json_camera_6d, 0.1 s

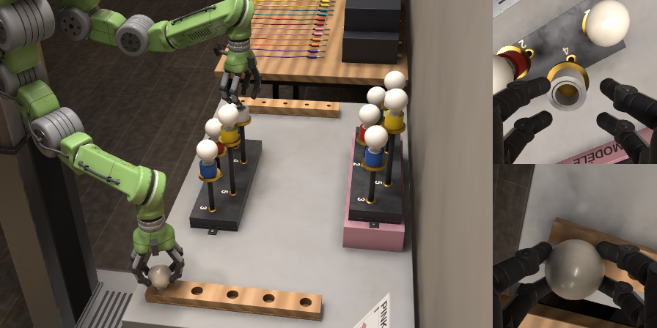R -202 257 1522, 4 83 56, 99 -13 12, 39, tips 19 -28 146, 18 27 146, -18 27 146, -18 -28 146. L -13 -190 1852, 4 83 56, 65 -44 62, 44, tips 19 30 146, 18 -30 146, -18 -30 146, -18 30 146. Base. Camera 1121, -4 -83 -56
{"right": {"position": [-0.202, 0.257, 1.522], "rotation": [-0.165, -0.545, 0.822, 0.985, -0.126, 0.115], "gripper": 0.039, "thumb": [0.019, -0.028, 0.146], "index": [0.018, 0.027, 0.146], "middle": [-0.018, 0.027, 0.146], "ring": [-0.018, -0.028, 0.146]}, "left": {"position": [-0.013, -0.190, 1.852], "rotation": [-0.759, -0.338, 0.556, 0.650, -0.443, 0.618], "gripper": 0.044, "thumb": [0.019, 0.030, 0.146], "index": [0.018, -0.030, 0.146], "middle": [-0.018, -0.030, 0.146], "ring": [-0.018, 0.030, 0.146]}, "base": [0.000, 0.000, 0.000]}

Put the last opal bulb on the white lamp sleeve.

{"right": {"position": [-0.201, 0.257, 1.522], "rotation": [-0.165, -0.545, 0.822, 0.985, -0.125, 0.115], "gripper": 0.025, "thumb": [0.019, -0.021, 0.145], "index": [0.018, 0.015, 0.143], "middle": [-0.018, 0.016, 0.143], "ring": [-0.018, -0.016, 0.143]}, "left": {"position": [0.001, -0.222, 1.872], "rotation": [-0.759, -0.339, 0.556, 0.650, -0.441, 0.619], "gripper": 0.045, "thumb": [0.019, 0.030, 0.146], "index": [0.018, -0.031, 0.146], "middle": [-0.018, -0.030, 0.146], "ring": [-0.018, 0.031, 0.146]}, "base": [0.000, 0.000, 0.000]}
